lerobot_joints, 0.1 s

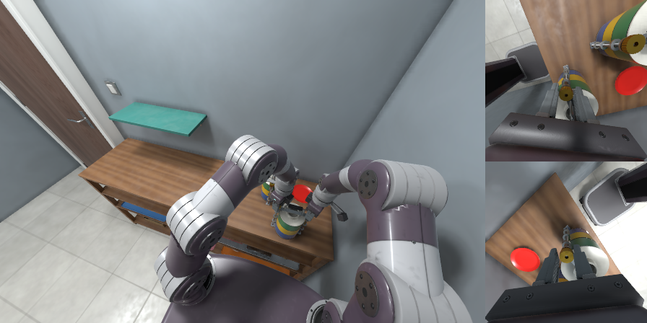R joints -6 17 34 98 0 31 -58, 424 -154 203, 1 1 -100, -89 45 -1, 30. L joints -29 27 25 91 0 37 -89, 420 -11 206, 0 0 -100, 89 -46 0, 30. Torso joints 790. Base. Camera 20 25 868, 66 22 -71, 31 -95 0
{"right_j1.pos": -5.5, "right_j2.pos": 16.7, "right_j3.pos": 33.6, "right_j4.pos": 98.2, "right_j5.pos": 0.4, "right_j6.pos": 30.7, "right_j7.pos": -57.9, "right_grip.pos": 32, "left_j1.pos": -29.0, "left_j2.pos": 26.9, "left_j3.pos": 25.3, "left_j4.pos": 90.6, "left_j5.pos": 0.4, "left_j6.pos": 37.0, "left_j7.pos": -88.8, "left_grip.pos": 32, "t1.pos": 790.4, "forward.pos": 0.0, "left.pos": 0.0, "turn_left.pos": 0.0}

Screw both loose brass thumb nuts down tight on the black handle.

{"right_j1.pos": -5.6, "right_j2.pos": 16.6, "right_j3.pos": 33.6, "right_j4.pos": 98.2, "right_j5.pos": 0.1, "right_j6.pos": 30.7, "right_j7.pos": -84.6, "right_grip.pos": 41, "left_j1.pos": -29.0, "left_j2.pos": 26.9, "left_j3.pos": 25.5, "left_j4.pos": 90.7, "left_j5.pos": 0.3, "left_j6.pos": 36.8, "left_j7.pos": -61.2, "left_grip.pos": 41, "t1.pos": 790.4, "forward.pos": -0.1, "left.pos": 0.1, "turn_left.pos": 0.0}
